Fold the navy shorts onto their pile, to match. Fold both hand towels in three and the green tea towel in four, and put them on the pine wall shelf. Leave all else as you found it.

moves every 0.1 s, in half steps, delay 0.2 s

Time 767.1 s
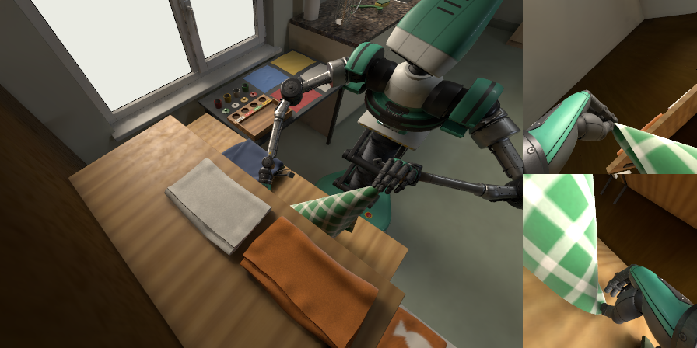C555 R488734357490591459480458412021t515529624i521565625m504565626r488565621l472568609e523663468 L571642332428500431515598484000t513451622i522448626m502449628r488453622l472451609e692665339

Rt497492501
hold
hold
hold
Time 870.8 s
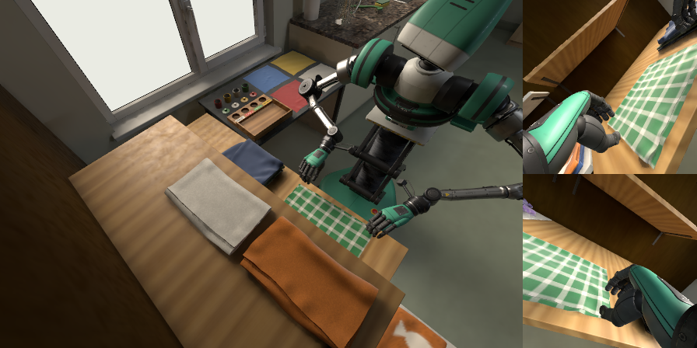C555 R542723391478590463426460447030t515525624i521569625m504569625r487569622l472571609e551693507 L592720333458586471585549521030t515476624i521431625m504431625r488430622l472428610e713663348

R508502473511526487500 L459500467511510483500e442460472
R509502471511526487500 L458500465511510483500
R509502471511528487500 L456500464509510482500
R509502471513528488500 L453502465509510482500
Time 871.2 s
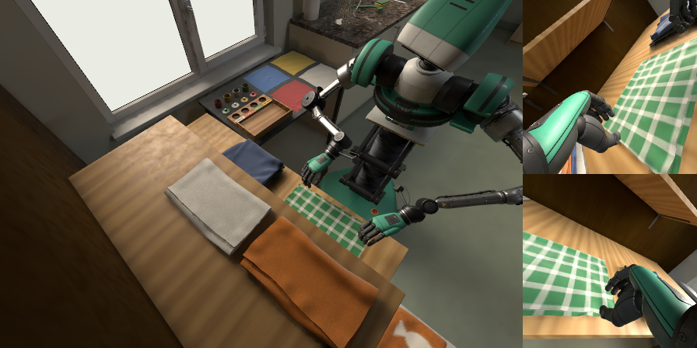C555 R544724386481595475413472459030t515525624i521569625m504569625r487569622l472571609e555700492 L584721326467592480591537517030t515476624i521431625m504431625r488430622l472428610e701656342

R508504473513526488500 L456504471508510484500
R507504477511522489500 L461500473507508486500
R505504481508520490500 L469498469505504487500e426452502
R507506481507520492500 L468500465505504487500e456510503
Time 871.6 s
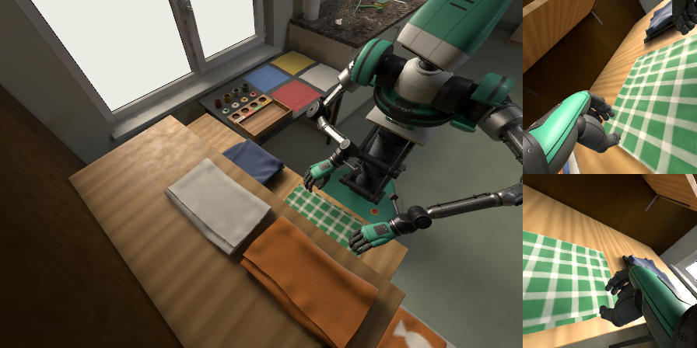C555 R546724381486598486405482474030t515525624i521569625m504569625r487569622l472571609e560703477 L576723320477596488596525512030t515476624i521431625m504431625r488430622l472428610e683642340

R509514476510522491500 L463520469509508482500
R511524470511524489500e521492439 L452534467511512481500
R511532470511522489500e517488444 L450542468511512483500
R509532476508520490500e516488452 L455542472510510485500
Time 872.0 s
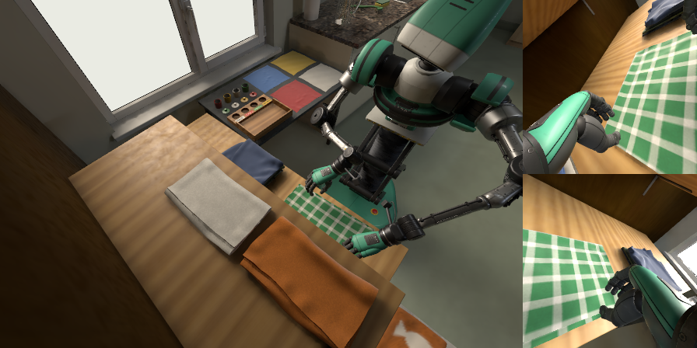C555 R548727376491599494401490488030t515525624i521569625m504569625r487569622l472571609e564703465 L568725313488599494599513508030t515476624i521431625m504431625r488430622l472428610e671649341

R508526484507514492500 L467532479507508488500
R504514489504510495500 L478522485503504493500
R504506495
L497502497498500499500
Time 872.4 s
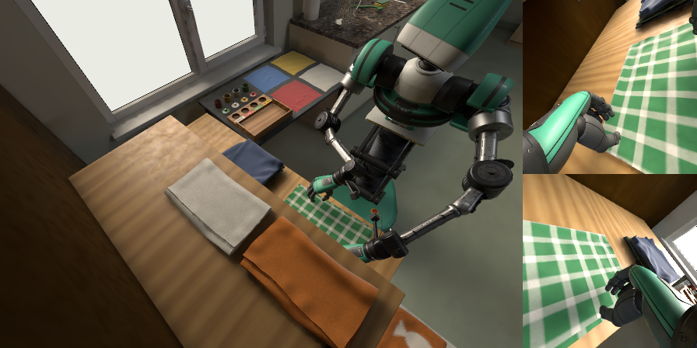C555 R549733373496600500400496498030t515525624i521569625m504569625r487569622l472571609e567701458 L561732309496600500600503503030t515476624i521431625m504431625r488430622l472428610e656659347

L501498498
hold
hold
R500502500 L500500500
L500502500
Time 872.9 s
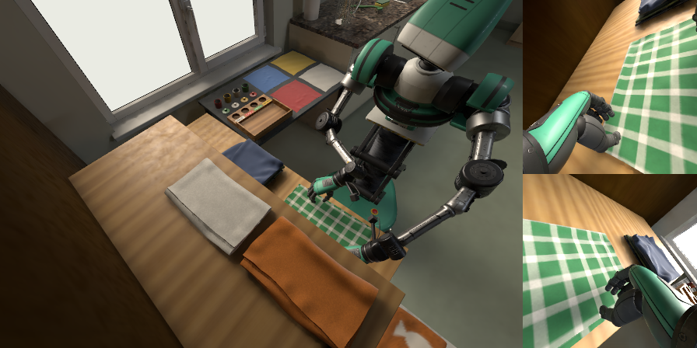C555 R550733372496600500400496499030t515525624i521569625m504569625r487569622l472571609e567701457 L561733308497600500600503503030t515476624i521431625m504431625r488430622l472428610e654660348

hold
L500502500
R500500500 L500502500
R500502500 L500504500
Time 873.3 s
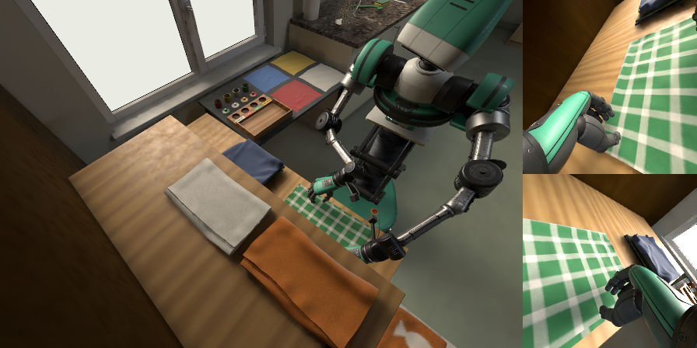C555 R550733372496600500400496499030t515525624i521569625m504569625r487569622l472571609e567701457 L561733308497600499600503503030t515476624i521431625m504431625r488430622l472428610e654660348

hold
R500502500 L502502501
L502502501
L500504500
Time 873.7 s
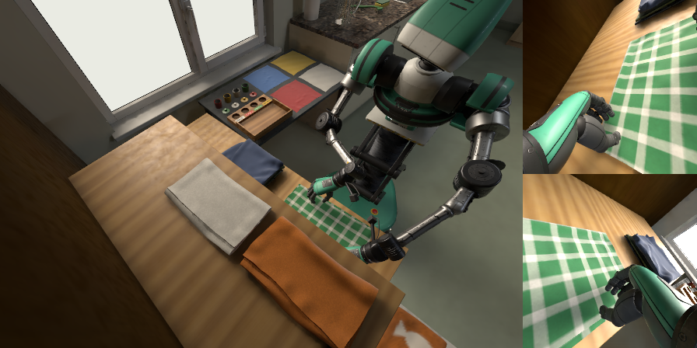C555 R549734372496600500400496499030t515525624i521569625m504569625r487569622l472571609e568701458 L561734308497600499600503503030t515476624i521431625m504431625r488430622l472428610e654660348

R499500502
R499502502 L500502500
hold
hold
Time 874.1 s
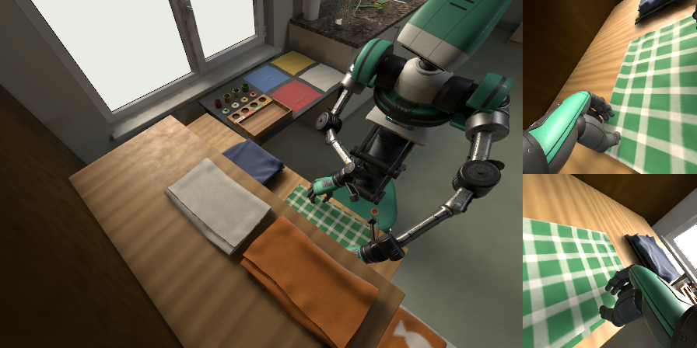C555 R549734372496600500400496499030t515525624i521569625m504569625r487569622l472571609e568701458 L561735308497600499600503503030t515476624i521431625m504431625r488430622l472428610e654661348

hold
L502500501
R498500499500498500500 L502502501500498500500
R494500498500496500500 L504502501500494500500
R488500498500492500500 L507502503500492500500
R486500497500490500500 L510500502500490500500
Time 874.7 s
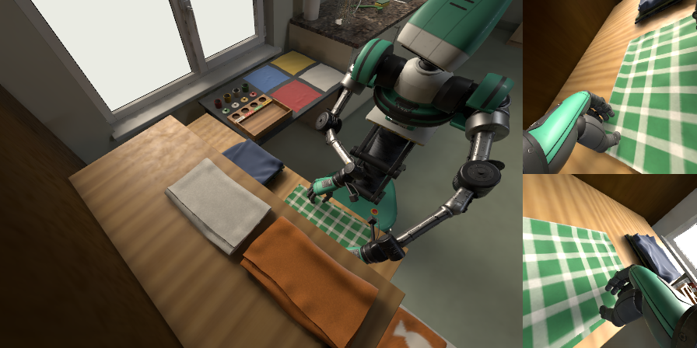C555 R549734372496600500400496498030t515525624i521569625m504569625r487569622l472571609e567701458 L561735308497600500600503504030t515476624i521431625m504431625r488430622l472428610e654661348

R484500496500488500500 L512502502502488501500
R482500496500486500500 L511502504502486501500
R481500495500486500500 L511504504500486500500
R481502493500486500500 L509502504500486500500
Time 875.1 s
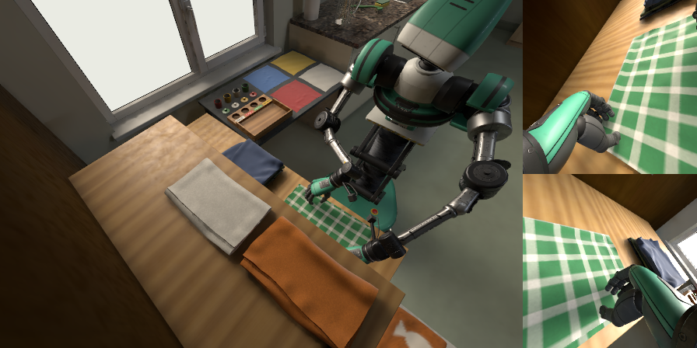C555 R546735372496600500400496491030t515525624i521569625m504569625r487569622l472571609e565701459 L563736309497600500599503511030t515476624i521431625m504431625r488430622l472428610e658659346

R481502493498486499500 L511500504500486500500
R481502493498486499500 L511502504500486500500
R481502493500486500500 L509502505500488500500
R481502493500486500500 L509502505500488500500
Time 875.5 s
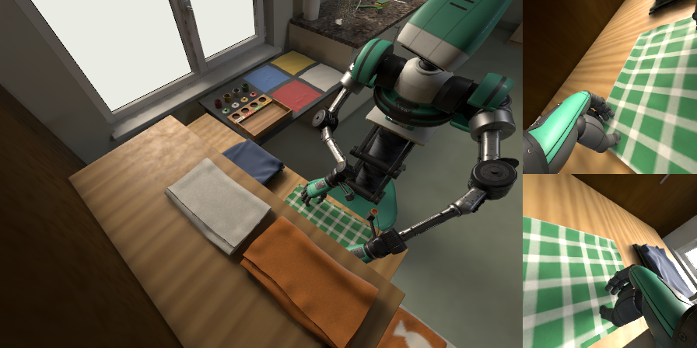C555 R542735370497600499402497480030t515525624i521569625m504569625r487569622l472571609e563700461 L566736309497600499597503523030t515476624i521431625m504431625r488430622l472428610e661655344

R481502493499488502500 L509500505500486500500
R481502493500488500500 L509502505500486500500
R483502494500486500500 L508502507500488500500
R483500494498486499500 L508500507500488500500
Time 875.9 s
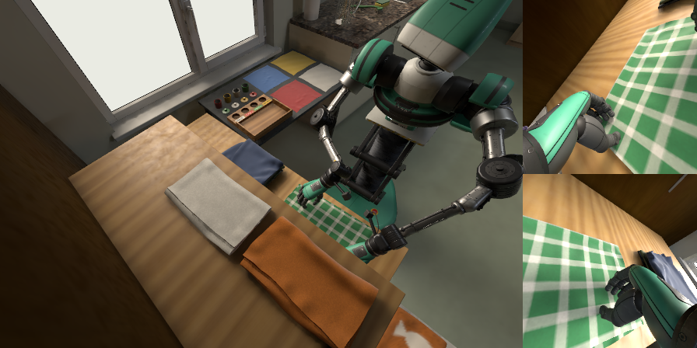C555 R538736368496600499404496472030t515525624i521569625m504569625r487569622l472571609e561699462 L567737310497600499595504531030t515476624i521431625m504431625r488430622l472428610e662650344

R485500494498488499500 L509500505500488500500
R486500493500492500500 L507502505500490500500
R489500494499494502500 L504504506500494500500
R495500496499496502500 L501502503500496500500
